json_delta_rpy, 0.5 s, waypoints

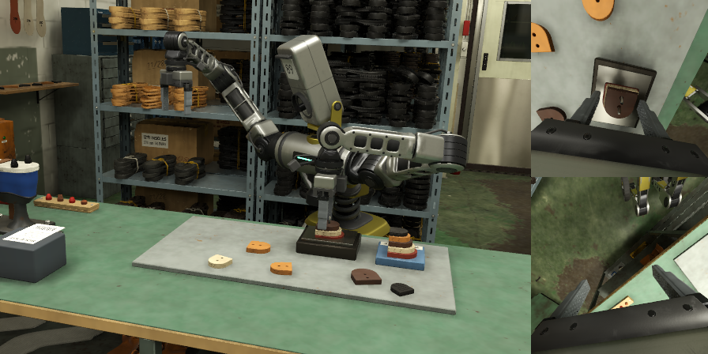R 356 -348 285, 0 0 -100, 0 100 0, 110. L 368 292 87, 0 0 -100, -87 -50 0, 66. Base. Camera 1389 1110 512, -68 -69 -24, -72 70 4

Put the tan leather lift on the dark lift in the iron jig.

{"left": {"position": {"x": 75.9, "y": 12.9, "z": 36.9}, "rotation": {"roll": -0.1, "pitch": 0.0, "yaw": -31.6}}, "base": {"forward": -0.2, "left": 0.0, "turn_left": 0.0}}
